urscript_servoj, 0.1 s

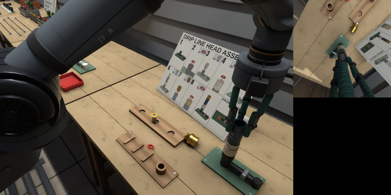R joints 63 -26 49 73 -19 69 147, 498 -410 177, 0 0 -100, 38 92 0, 35. Torso joints 824. Base. Camera 45 -420 557, 67 46 -59, 55 -83 -2
servoj([1.0925, -0.4557, 0.8498, 1.2680, -0.3335, 1.2086, 2.5637])
rq_move(185)
set_torso([0.824])
set_base([0.000, 0.000, 0.0000])

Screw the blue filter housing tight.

servoj([1.0935, -0.4572, 0.8461, 1.2755, -0.3319, 1.2039, 2.5831])
rq_move(163)
